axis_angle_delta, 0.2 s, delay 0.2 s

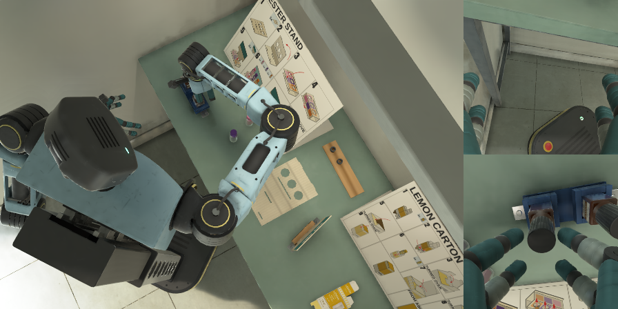R 440 -2 903, 1 -4 -100, 71 70 -2, 31, tips 18 -24 131, 19 24 131, -19 23 131, -19 -23 131. L 290 211 801, 54 -54 -64, -55 -81 21, 112, tips 19 66 131, 19 -66 131, -19 -66 131, -19 66 131. Base. Camera 5 -304 2177, 22 10 -97, 43 -90 0

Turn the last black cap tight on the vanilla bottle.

right position: 0.0 0.0 0.1; gripper: 2.0; thumb: 0.0 0.6 -0.1; index: 0.0 -0.5 0.0; middle: 0.0 -0.4 0.0; ring: 0.0 0.4 0.0
left position: 0.0 0.0 0.0
base: 0.0 0.0 0.0
